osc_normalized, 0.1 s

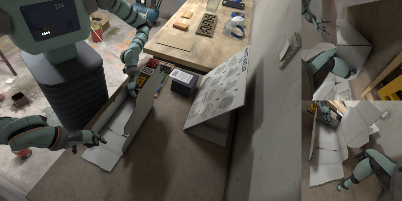R 510 -131 127, 3 9 -100, 38 92 9, 61, tips 13 -10 103, 13 89 104, 5 37 62. L 370 199 31, 56 26 -78, -50 86 -8, 6, tips 9 -31 103, 17 -49 104, 4 -51 105. Base. Camera 819 -175 665, -47 47 -75, 66 75 6

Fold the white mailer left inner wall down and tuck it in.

[0.011, 0.009, -0.027, -0.020, 0.008, 0.044, -0.50, 0.000, 0.000, 0.000, 0.000, 0.000, 0.000, 0.000, 0.000, 0.000, -0.001, -0.001, 0.060, -0.031, 0.049, 0.000, 0.79, -0.002, 0.007, 0.001, 0.001, -0.009, 0.001, 0.000, -0.009, 0.001, 0.000, 0.000, 0.000]
